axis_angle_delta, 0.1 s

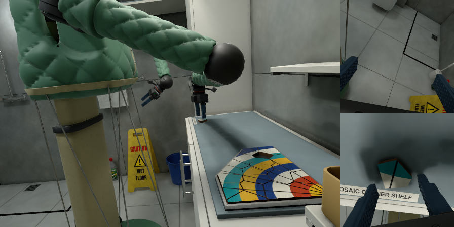R 458 229 50, -1 1 -100, 48 -87 -1, 58. L 64 432 122, -82 -14 -55, -29 94 20, 110. Camera 515 -878 305, -20 96 -20, 98 18 -11

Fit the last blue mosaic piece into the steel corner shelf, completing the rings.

right position: 0.0 0.0 -0.3; rotation: -0.01 -1.00 0.00 0.4
left position: 0.0 0.1 0.0
